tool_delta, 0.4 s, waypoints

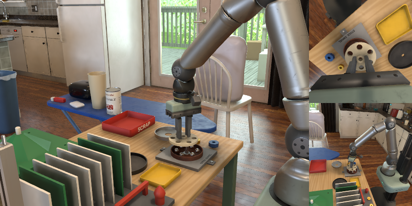R 88 446 1001, 0 100 0, -90 0 -44, 24. Base. Camera 533, -1 32 95, 100 2 0

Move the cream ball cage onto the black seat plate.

R471644502500500500476 B500500500
